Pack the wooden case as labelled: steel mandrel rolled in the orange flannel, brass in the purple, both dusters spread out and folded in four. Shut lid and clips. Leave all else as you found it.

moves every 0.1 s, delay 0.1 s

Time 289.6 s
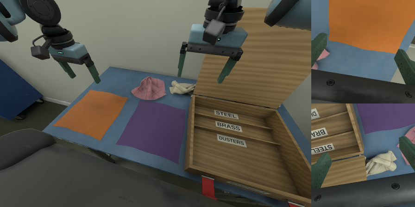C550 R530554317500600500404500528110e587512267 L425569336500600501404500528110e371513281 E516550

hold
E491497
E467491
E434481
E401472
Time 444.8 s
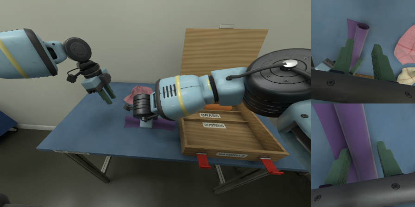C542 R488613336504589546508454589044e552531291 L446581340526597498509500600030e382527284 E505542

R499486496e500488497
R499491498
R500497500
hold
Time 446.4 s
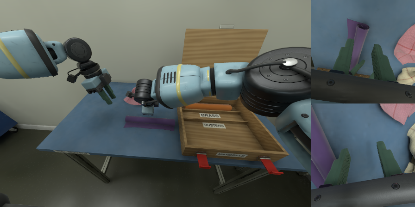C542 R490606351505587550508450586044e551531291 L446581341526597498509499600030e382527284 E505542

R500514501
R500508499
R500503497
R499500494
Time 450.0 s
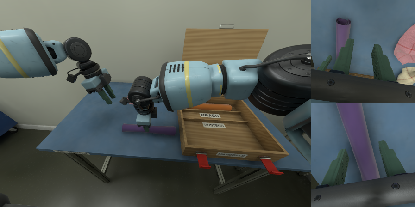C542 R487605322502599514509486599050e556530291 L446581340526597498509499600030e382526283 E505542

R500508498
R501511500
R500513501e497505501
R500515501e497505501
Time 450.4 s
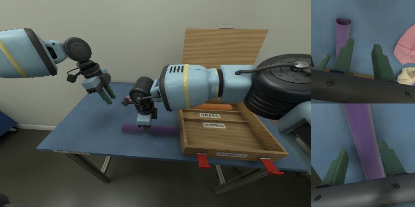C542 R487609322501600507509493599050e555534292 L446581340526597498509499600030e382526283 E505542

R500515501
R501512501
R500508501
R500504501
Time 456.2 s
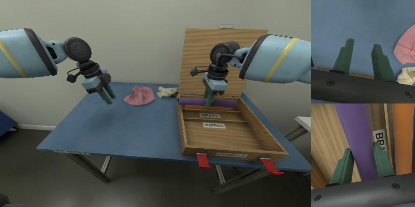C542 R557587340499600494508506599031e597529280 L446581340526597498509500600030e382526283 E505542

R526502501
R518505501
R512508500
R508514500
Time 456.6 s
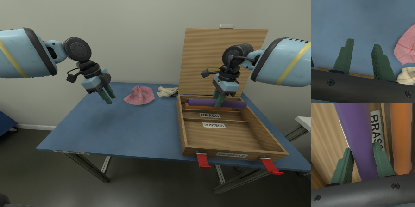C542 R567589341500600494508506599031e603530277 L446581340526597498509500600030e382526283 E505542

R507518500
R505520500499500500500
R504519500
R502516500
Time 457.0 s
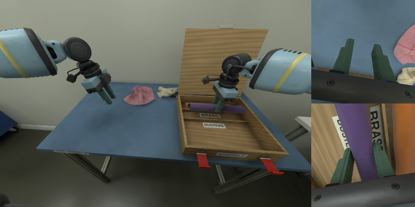C542 R570598341500600493508507599031e605534277 L446581340526597498509500600030e382526283 E505542

R501511500
R500505500
hold
hold
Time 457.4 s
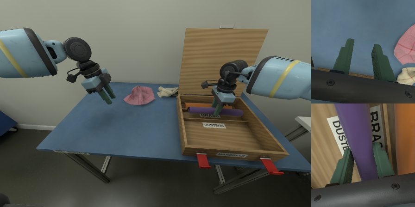C542 R571602341500600493508507599031e605537277 L446581340526597498509500600030e382526283 E505542

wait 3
R500500500
R500503500501500500500
R500506501
R500508501501500500500
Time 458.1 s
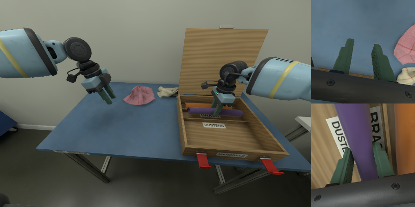C542 R571604341500600494508506599031e605538277 L446581340526597498509500600030e382526283 E505542

R500508503
R500507503
R500506503
R500505502
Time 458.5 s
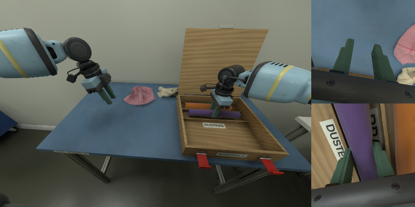C542 R571608342499600494508506599031e605540278 L446581340526597498509500600030e382526283 E505542

R500505502
R499505501501499500500
R499505500
R500504500500500500500e499498500
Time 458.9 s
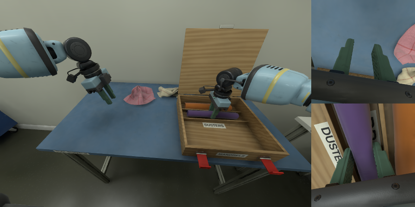C542 R571611343499600495507505600031e604541278 L446581340526597498509500600030e382526283 E505542

R501502500
R500500500
hold
R500499500
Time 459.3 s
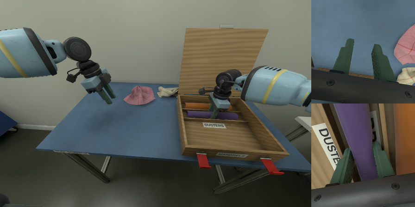C542 R571612343499600495508505600031e604541279 L446581340526597498509500600030e382526283 E505542

hold
hold
R500499499
R500501499
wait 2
R500500500
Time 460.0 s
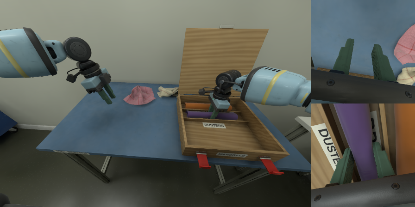C542 R571613343499600495508505600031e604541279 L446581340526597498509499600030e382526283 E505542

R500501500500500500510
R500501500500500500507
hold
R500498499
hold
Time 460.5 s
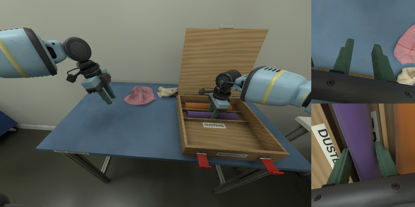C542 R571613343499600495508505600038e604542279 L446581340526597498509500600030e382526283 E505542

R500500500
R500500500
R500495501
R500492501
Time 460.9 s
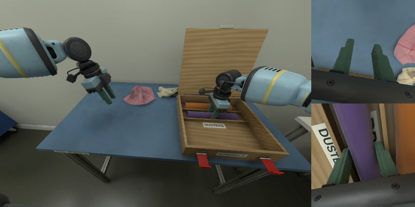C542 R571613343499600495508505600038e604541279 L446581340526597498509500600030e382526283 E505542

R499490500
R500491500
R500490500
R500488500
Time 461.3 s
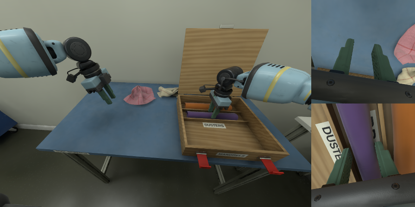C542 R571609343499600495508505600038e604540279 L446581340526597498509499600030e382526283 E505542

R500484499
R500481499
R500480498
R499481498
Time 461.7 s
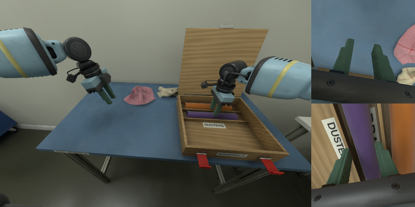C542 R571602343500600495508505600038e605537278 L446581340526597498509499600030e382526283 E505542

R499484498
R500489499
R501494500
hold
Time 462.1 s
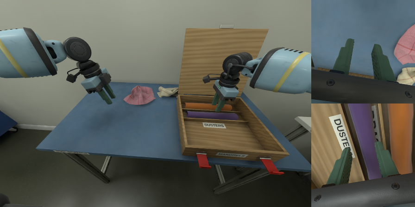C542 R571595342500600495508505600038e605534277 L446581340526597498509499600030e382526283 E505542

R500500500
hold
R499499499500500500497 L501500500
R496496498500498500500 L505501501500502501500
R493491496501495500494 L509502501500504503497
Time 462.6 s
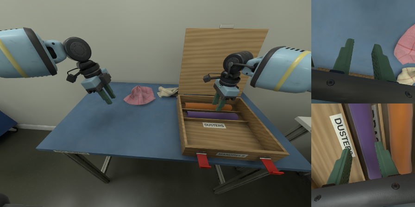C542 R570594342500600495508505600035e605533277 L447581340526597498509499600030e383526284 E505542

R489487494502492500500 L514503502501506505500
R485484492503489500497 L518503503502508506500
R480486492503487500500 L521504504503509506500
R477491492502486500500e497491499 L523505504503509506500
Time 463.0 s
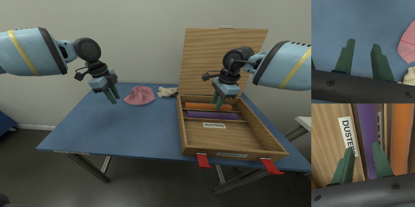C542 R566589340500600498496502600029e606531276 L452582341519598497518499598027e388525287 E505542

R474495492501485500500 L523505504502509506500
R473497493500485500496 L522504503501509506497e527495512
R472499493499485500500 L522504503501508506500e526496510
R472499494500486500500 L521504504502508505500e525497509
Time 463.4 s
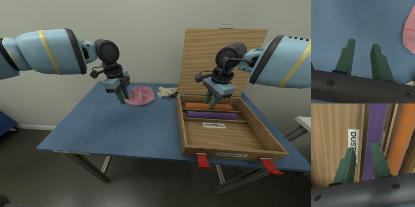C542 R555587336501600500474500597025e603528277 L462584343510599498531498595024e399523293 E505542

R472499495500487501500 L519505503501508505500e524499508
R474498497500488501500 L517503503501507504500
R479500497500490500500 L513502502501506503500
R486500498500493500500 L509501501501504503500
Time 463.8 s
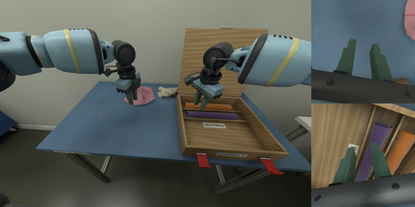C542 R543586334500600500456500590025e597528280 L470586344502600499542500591024e410522297 E505542

R492500499
L502501500
hold
hold
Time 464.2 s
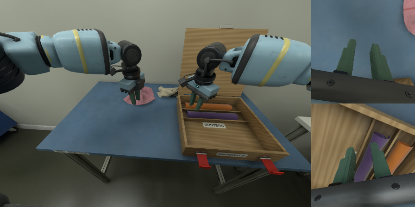C542 R539586333500600500450500587025e595528281 L473586344500600500545500589024e413522298 E505542

hold
B501503500
B503508500
B506513500
B509519499
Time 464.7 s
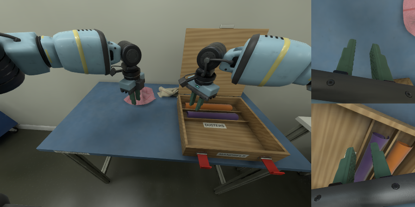C542 R539586334500600501450499587025e594528282 L473586345500600500545500589024e411522298 E505542

B511524499
B512528499
B513531499
B514534499
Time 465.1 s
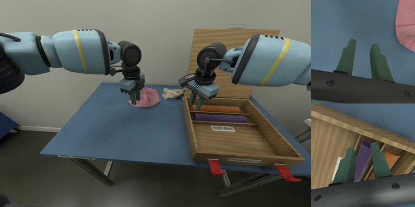C542 R539586334500600500450499587025e595528281 L473586344500600500545500589024e412522298 E505542

B515535499
B515536499
B515536499
B515534499
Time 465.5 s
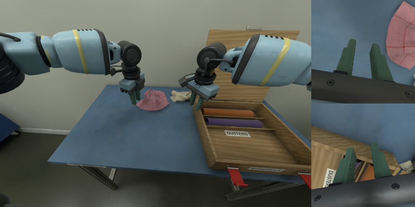C542 R539586333500600500450500587025e595528281 L473586344500600500545500589024e413522297 E505542

B514532499
B512529499
B511526499
B509521499
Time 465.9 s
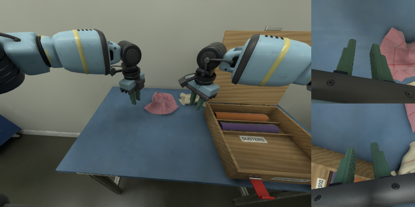C542 R540586333500600500450500587025e595528281 L473586344500600500545500589024e413522297 E505542

B507516499
B505511500
hold
hold
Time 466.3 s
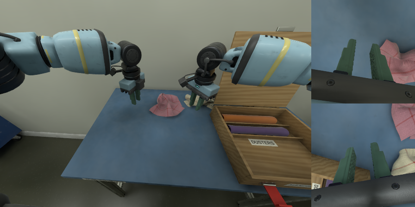C542 R540586333500600500450500587025e595528281 L473586344500600500545500589024e413522297 E505542

hold
hold
hold
R498505508500498500500 L505504504500502500500
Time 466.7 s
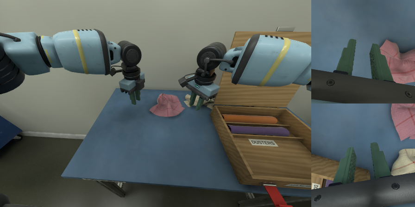C542 R539586334500600500450500587025e595528281 L473586345500600500545500589024e412522298 E505542

R498510516500496500497 L512508507500504500500
R498515525500493500500 L519513511500507500500
R497518531500491500500 L523517514500509500497
R496521533500490500500 L524520515500511500500
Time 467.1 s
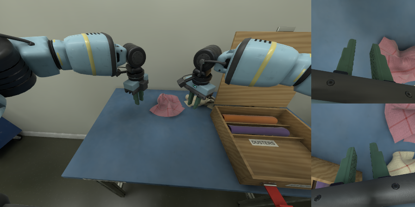C542 R539591342500600500443500582022e588533286 L479590348500600500552500586024e421527301 E505542

R496523532500489500500 L523521515500512500500
R497523529501488499500 L520521513500512499500
R497522524501488499500 L517521510501512499500
R498521518500492500500 L512520508501508500500e518513502
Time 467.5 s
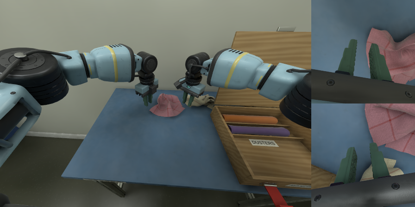C542 R537599354500600500432500573022e579539290 L487598354500600499564501577021e430534303 E505542

R498519514500496500500 L508519507500504500500e515509500
R499517510 L505517505e510511501
R499515507 L504515503e506509500
R500511505 L502511502501500500500e504507501
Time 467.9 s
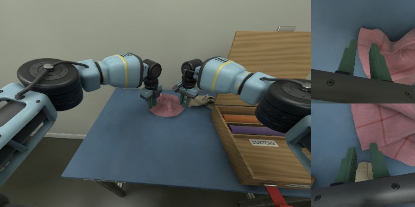C542 R536608360500600499426501568022e570545292 L491606357500600499570500571021e437539304 E505542

R500509502 L501508501
L501504500
hold
hold
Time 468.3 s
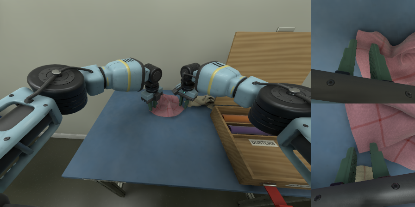C542 R536612361500600500426500568022e568548293 L492610357500600500570500571021e438542304 E505542

hold
R500502500 L500501500
R499504500 L500504500
R499507500 L500507500
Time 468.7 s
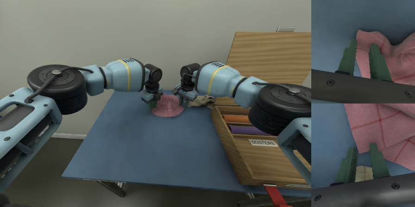C542 R536612361500600500427500568022e569548293 L492611357500600500570500571021e438542304 E505542

R499508501 L500509501
R499509501 L500509501
R499509501 L500509500
R500507500 L500507500
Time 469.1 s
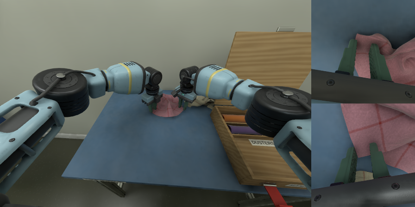C542 R536616362500600500427500568022e567551293 L492615357500600500570500571021e439545304 E505542

R500505500501500500497 L500505500
hold
R500504500
hold
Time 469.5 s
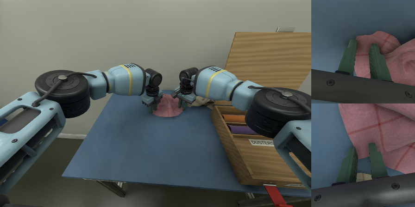C542 R536617362500600501427499568019e568551293 L492616358500600500570500571021e439545304 E505542

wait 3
L501502501
R500504500499500500490 L501502501500500500490
R499504501499500500490 L501502501
L501502502
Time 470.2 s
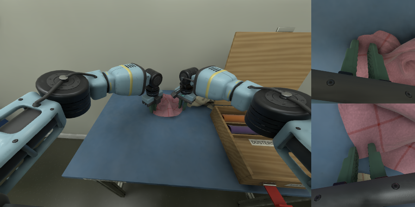C542 R535617363499600501427499568009e567551293 L493616358500600501570500571012e439546304 E505542

R500504500499500499504
hold
hold
R500504500499500500494 L500502500499500500494
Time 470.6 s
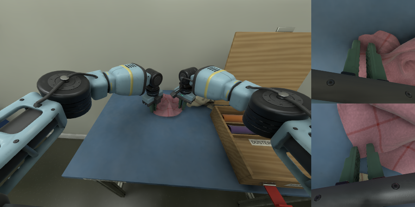C542 R535617363500600501427500568013e566551293 L493616358500600501570500571012e440546304 E505542

R500504500499500500494 L501502500499500500494
L501502501
R501504499499500500495
hold
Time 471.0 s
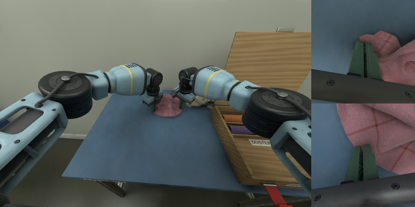C542 R535617363500600500427500568000e566551293 L493616358500600500570500571002e440546304 E505542

hold
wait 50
R501501499500500499510
R501497499500500499509
R501494500499501500500
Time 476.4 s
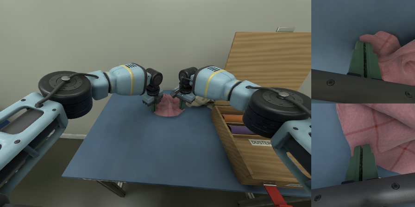C542 R535617362500600501427500568008e566551293 L493615358500600500570500571002e441546304 E505542

R500492500499503500500
R500493500500509500500
R500494500500515500504
R500496500500518500500
